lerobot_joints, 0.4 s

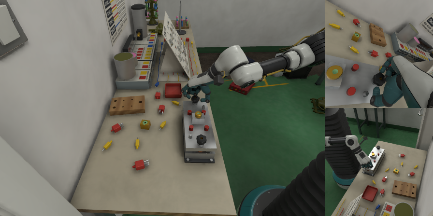R joints -6 35 96 6 -65 56, 401 -491 85, 0 1 -100, 70 -71 0, 25, tips 16 19 106, 17 74 107, 6 43 74, -10 40 66, -21 40 59. Torso joints 443. Base. Camera 696 -2 550, -22 -71 -67, -94 33 -4
{"j1.pos": -6.3, "j2.pos": 35.4, "j3.pos": 96.0, "j4.pos": 5.6, "j5.pos": -65.0, "j6.pos": 55.8, "grip.pos": 26, "thumb_x.pos": 16.3, "thumb_y.pos": 18.9, "thumb_z.pos": 106.4, "index_x.pos": 16.6, "index_y.pos": 74.5, "index_z.pos": 107.4, "middle_x.pos": 6.3, "middle_y.pos": 43.3, "middle_z.pos": 74.1, "ring_x.pos": -9.8, "ring_y.pos": 40.2, "ring_z.pos": 65.9, "little_x.pos": -21.2, "little_y.pos": 39.7, "little_z.pos": 58.9, "t1.pos": 443.1, "forward.pos": 0.0, "left.pos": 0.0, "turn_left.pos": 0.0}

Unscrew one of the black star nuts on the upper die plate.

{"j1.pos": 14.0, "j2.pos": 20.8, "j3.pos": 77.2, "j4.pos": -16.2, "j5.pos": -97.2, "j6.pos": 96.6, "grip.pos": 18, "thumb_x.pos": 16.3, "thumb_y.pos": 23.8, "thumb_z.pos": 106.4, "index_x.pos": 16.6, "index_y.pos": 68.6, "index_z.pos": 107.4, "middle_x.pos": 6.3, "middle_y.pos": 44.0, "middle_z.pos": 74.0, "ring_x.pos": -9.8, "ring_y.pos": 40.3, "ring_z.pos": 66.2, "little_x.pos": -21.3, "little_y.pos": 38.7, "little_z.pos": 59.7, "t1.pos": 443.1, "forward.pos": 0.1, "left.pos": -0.2, "turn_left.pos": 0.0}
